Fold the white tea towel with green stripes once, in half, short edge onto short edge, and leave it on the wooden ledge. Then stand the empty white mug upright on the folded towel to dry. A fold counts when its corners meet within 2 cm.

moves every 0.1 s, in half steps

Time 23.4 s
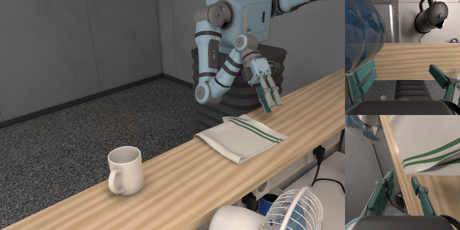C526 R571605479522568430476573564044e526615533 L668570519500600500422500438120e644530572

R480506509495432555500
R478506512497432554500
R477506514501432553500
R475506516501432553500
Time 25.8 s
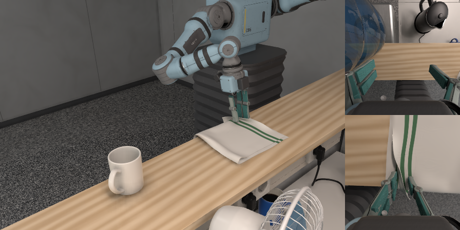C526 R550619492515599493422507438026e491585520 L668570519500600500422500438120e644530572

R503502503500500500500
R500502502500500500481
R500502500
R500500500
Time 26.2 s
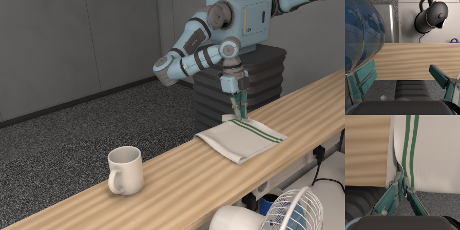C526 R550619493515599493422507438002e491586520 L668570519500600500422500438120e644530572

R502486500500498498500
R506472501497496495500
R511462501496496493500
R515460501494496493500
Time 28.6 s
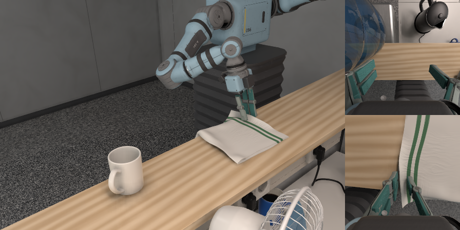C526 R557619495523597490426511434023e493589521 L668570519500600500422500438120e644530572

R521494518508500492500
R533492525509500487500
R539490525508500484500
R533472510501502487500
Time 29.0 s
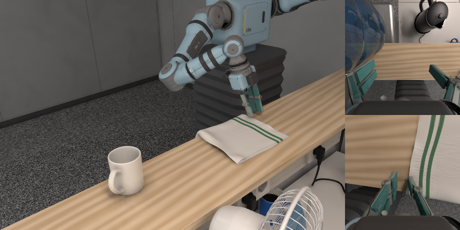C526 R563617499532595495427521435026e496592521 L668570519500600500422500438120e644530572

R526454489492502492500
R511454454484504496500
R497462420482506500500
R481480400484506504500
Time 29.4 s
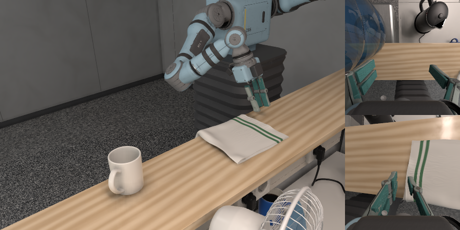C526 R565608488533593485425516435026e501591516 L668570519500600500422500438120e644530572

R470494388489506505500
R461506390495506505500
R454512396498506507500
R455520416498504507500
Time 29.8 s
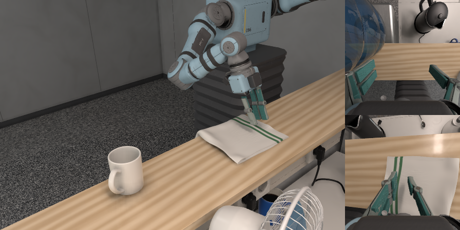C526 R558609469530594484423514437026e504588513 L668570519500600500422500438120e644530572

R461524435498502507500
R474518463
hold
hold
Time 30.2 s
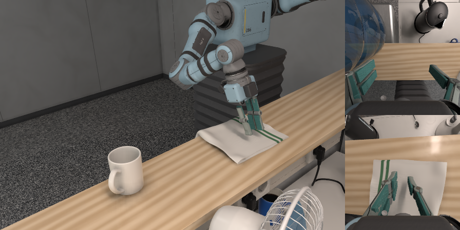C526 R553613460528595483423511438026e505587512 L668570519500600500422500438120e644530572

hold
R500514500
R500530500
R500534500
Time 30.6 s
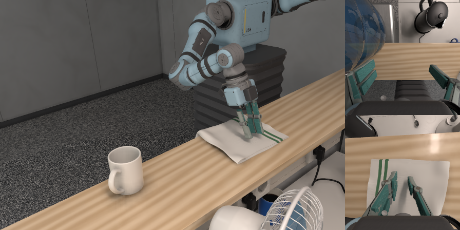C526 R553617460527595482423511438026e505588513 L668570519500600500422500438120e644530572

R500524500
R500518500
R500512500
R505506495
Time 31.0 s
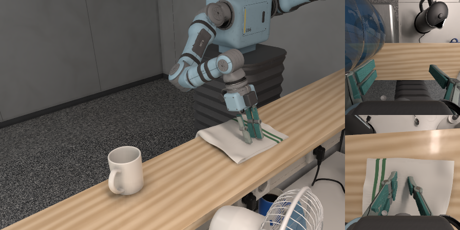C526 R553620460527595482422511438026e504590514 L668570519500600500422500438120e644530572

R509504487
R519504477
R525504467
R530504462
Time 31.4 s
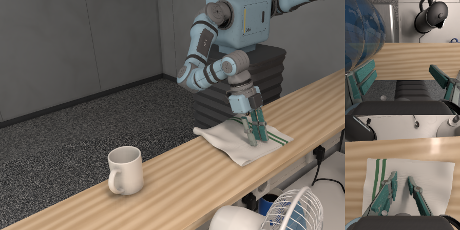C526 R556620456527595483423511438026e512591511 L668569520500600500422500438120e644530572

R528504464
R524502473
R516502482
R508494490
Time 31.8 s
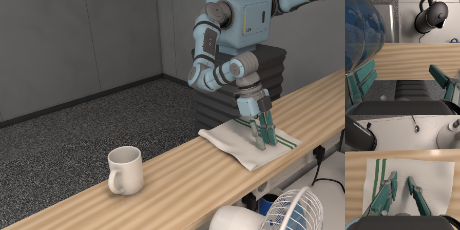C526 R561620450527595483423511438026e520591509 L668570519500600500422500438120e644530572

R501480496
R493460496
R484448496
R487462499
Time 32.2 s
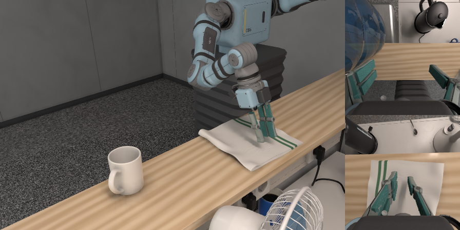C526 R559612449527595482422511438026e520588507 L668570519500600500422500438120e644530572

hold
hold
hold
R458496481493526506540
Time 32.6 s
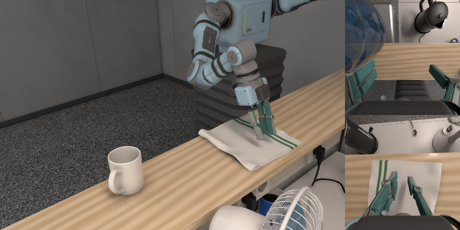C526 R558611449527595482422510439026e520587506 L668570519500600500422500438120e644530572

R415490465484552510540
R393486460478562512540
R390486463476562510540
R388486464474562511540
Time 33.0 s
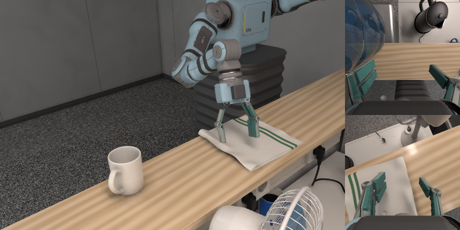C526 R536609441507591460403497478088e507585509 L668570519500600500422500438120e644530572

R386488464470562512538
R386490462467560510500
R386492462465556509500
R379494462461552510500
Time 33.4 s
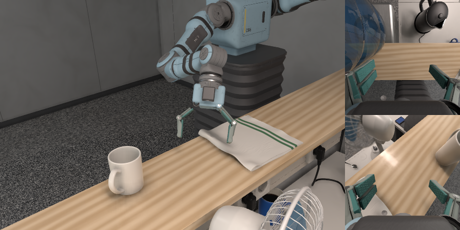C526 R512607433480579442403491521120e495581514 L668570519500600500422500438120e644530572

R374496463457548510500
R369500462453542511500
R372500466453532511500
R369502468454524513500
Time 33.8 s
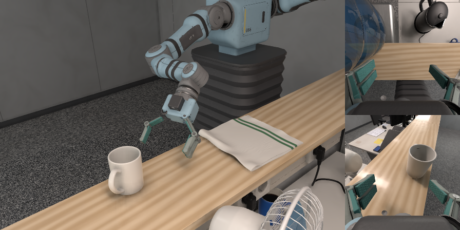C526 R485607424458556429413497549120e485575519 L668570519500600500422500438120e644530572

R383502475460516514500
R425500488474508511500
R470500497
hold
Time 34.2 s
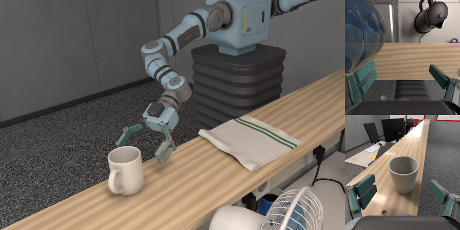C526 R472607422451542424416500554120e481572522 L668570519500600500422500438120e644530572

R500500502
hold
hold
R487500482
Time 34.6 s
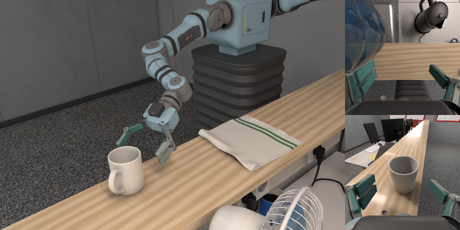C526 R472607422451542424416500554120e481573522 L668570519500600500422500438120e644530572

R475502465
R476504461
R479504464
R485502471
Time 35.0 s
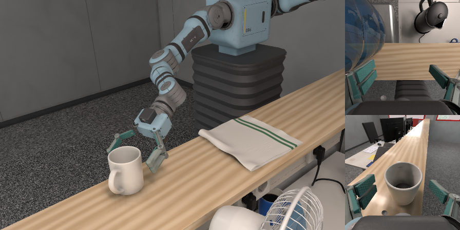C526 R467608414451543424416500554120e488579518 L668570519500600500422500438120e644530572

R488500478
R493500489
hold
hold
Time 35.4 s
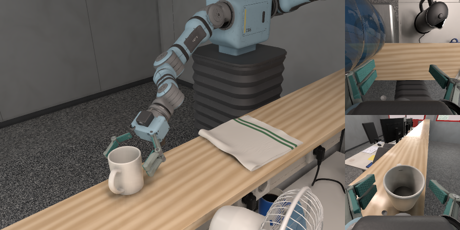C526 R466608412451542424416500554120e492580516 L668570519500600500422500438120e644530572

R500498500500500500476
hold
hold
hold
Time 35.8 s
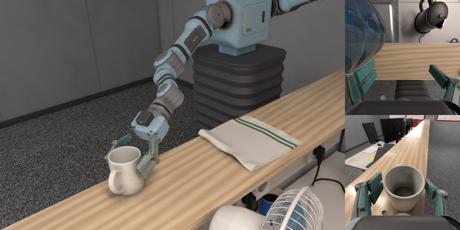C526 R466608411451543424416500554096e492580515 L668570519500600500422500438120e644530572

R500500502500500500471
R500500502
hold
hold
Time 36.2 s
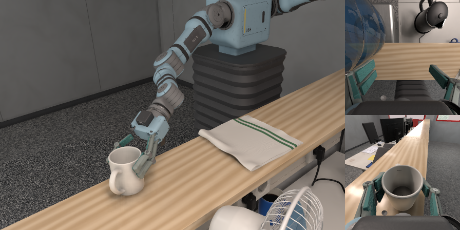C526 R466608412451543424416500554078e492580515 L668570519500600500422500438120e644530572

hold
hold
R500472502500512500500
R501446506500522500500
R515430513498526500500
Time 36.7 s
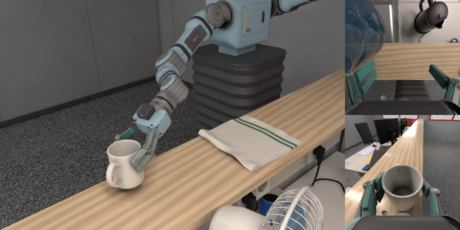C526 R466602412444543430422500562078e494580514 L668570519500600500422500438120e644530572

R534432521498526500500
R555442532499526502500
R574458542499524502500
R589472550498522500500
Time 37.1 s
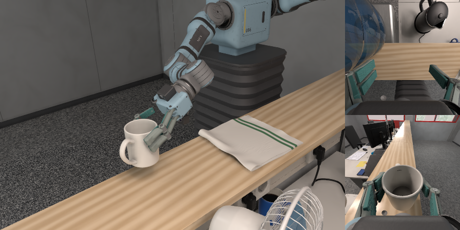C526 R478592419432543440434499575078e501581510 L668570519500600500422500438120e644530572

R594482557498520500500
R595490559498516500500
R594496557500512500500
R592500556
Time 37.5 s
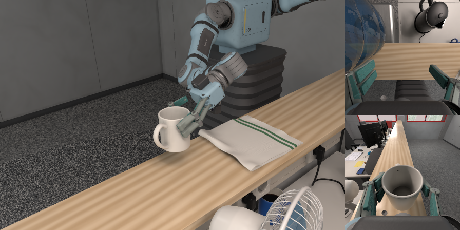C526 R496590430427543446440500580078e513590510 L668570519500600500422500438120e644530572

R585500553
R583500552498500500500
R583500552500498500500
R580500550500494500500
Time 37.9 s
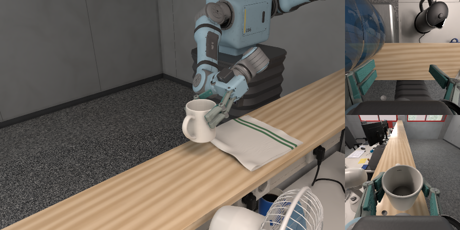C526 R516591442428543445440500580078e525598513 L668570519500600500422500438120e644530572

R582500550500490500500
R587502551500486500500
R589502550500484500500
R587506553500480502500
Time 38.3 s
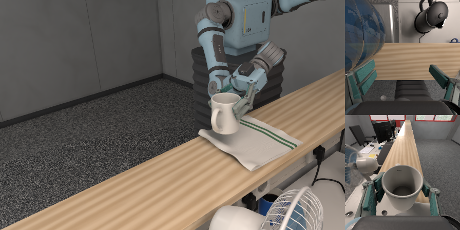C526 R534591452435543438431500572078e539605520 L668570519500600500422500438120e644530572

R585512551500478500500
R579524546500476500500
R572536540500476500500
R556544534498478500500
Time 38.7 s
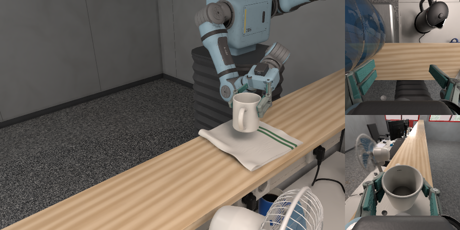C526 R548596460445543428421500561078e552613535 L668570519500600500422500438120e644530572

R542546527500482500500
R523532517
R508512506500496500500
hold
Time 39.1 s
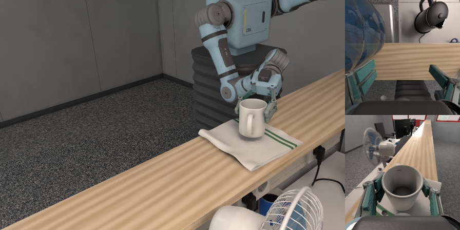C526 R554603464451542424416500554078e554617544 L668570519500600500422500438120e644530572

hold
hold
hold
R501496504
hold
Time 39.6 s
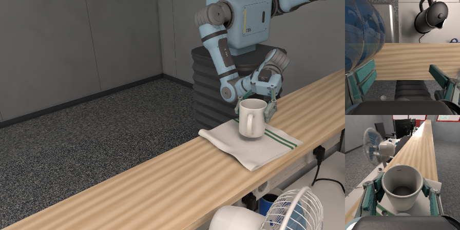C526 R554603464451542424416500554078e553617544 L668570519500600500422500438120e644530572

R500496502
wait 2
R500498502
R500506502
R500518502
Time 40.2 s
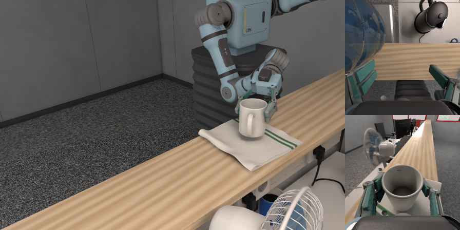C526 R554603464451542424416500554078e554617544 L668570519500600500422500438120e644530572

R500524502
R500520502
R499512502
hold
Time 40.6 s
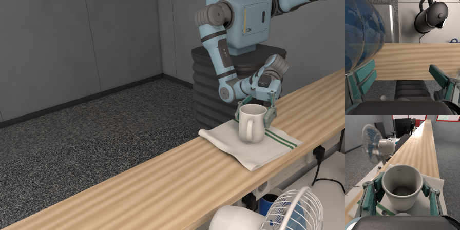C526 R554607464451542424416500554078e552618546 L668570519500600500422500438120e644530572

R500498502
hold
hold
R500498502500500500534
hold
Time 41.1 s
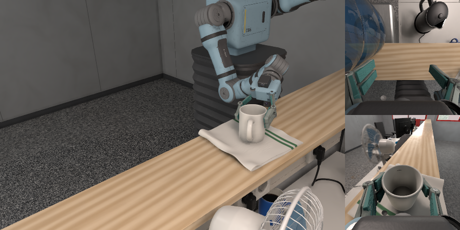C526 R554607464451542424416500554078e552618546 L668570519500600500422500438120e644530572

hold
hold
hold
hold
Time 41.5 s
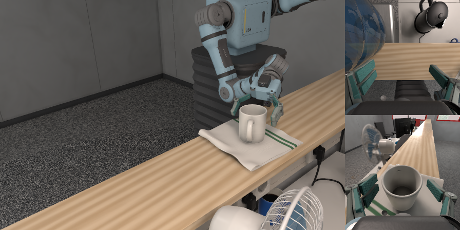C526 R554607464451542424416500554112e552618546 L668570519500600500422500438120e644530572

R500490502500500500508
R503472503
R506450509
R510432516
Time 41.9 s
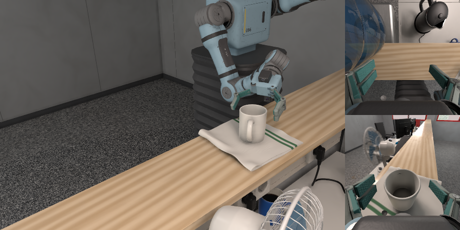C526 R554604465451542424416500554120e555617545 L668570519500600500422500438120e644530572

R510418524
R506414532
R486422536500508500500
R456442540500520500500
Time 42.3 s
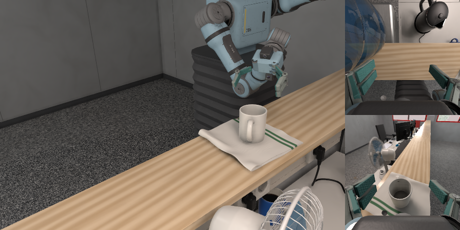C526 R555585471450543424416500555120e566611542 L668570519500600500422500438120e644530572

R427458537498532500500
R404470528497538503500
R405482515494534508500
R421488507491528513500
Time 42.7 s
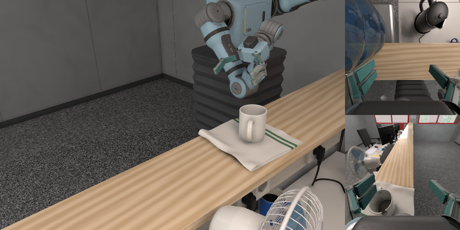C526 R538578477435540436430501571120e559610534 L668570519500600500422500438120e644530572

R439492503489522513500
R447492503489518513500
R459494502492514510500
R478496501
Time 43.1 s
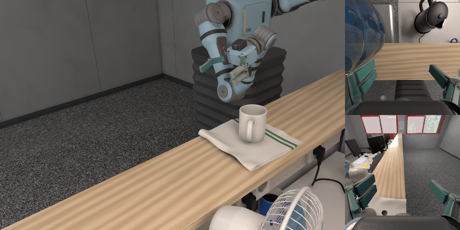C526 R527577477424530442440501580120e548612531 L668570519500600500422500438120e644530572

R494498501499502502500
hold
hold
R500500500
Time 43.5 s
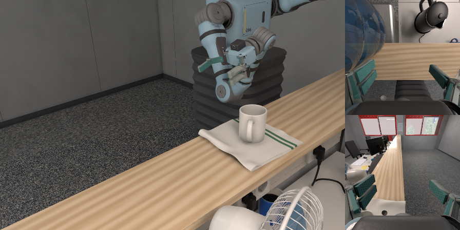C526 R526577477423529443440501580120e547612531 L668570519500600500422500438120e644530572

R484500494497500505500
R457496484488500511500
R429494472482502519500
R412494462480504528500
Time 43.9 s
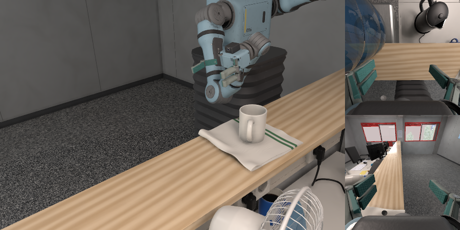C526 R521576475422521442440502580120e533613529 L668570519500600500422500438120e644530572

R404494454483506531500
R408496451486506528500
R414496453491506521500
R425498457493504512500
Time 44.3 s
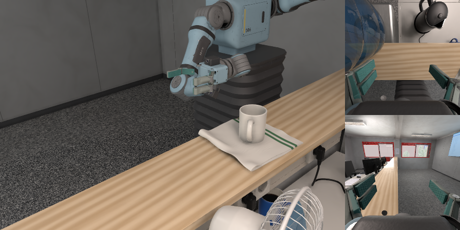C526 R501576465417497444444500583120e502603527 L668570519500600500422500438120e644530572

R447498470495502505500
R476498485
R495498497500498498500
hold
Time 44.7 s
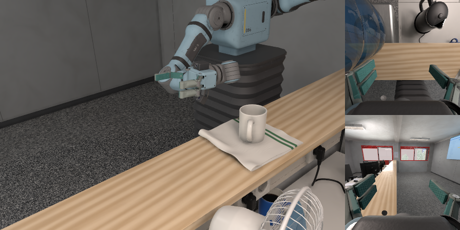C526 R492575460416492446446500584120e494596526 L668570519500600500422500438120e644530572

hold
hold
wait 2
R500502500
R500502500
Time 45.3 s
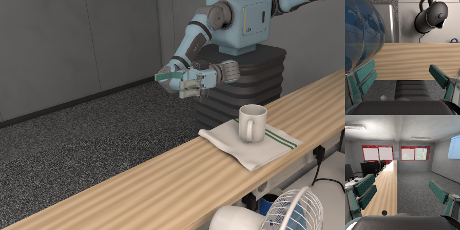C526 R492576460417492445445500584120e493595526 L668570519500600500422500438120e644530572

R500502500
hold
hold
hold
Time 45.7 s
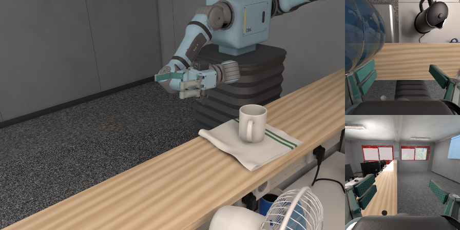C526 R492576459417492445445500584120e494596526 L668570519500600500422500438120e644530572

hold
hold
hold
hold
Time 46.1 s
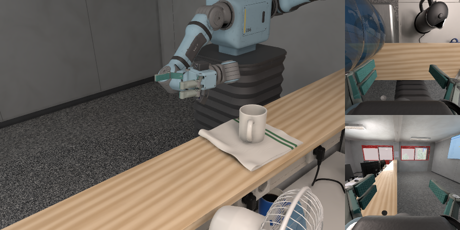C526 R492576459417492445445500584120e494596526 L668570519500600500422500438120e644530572

done
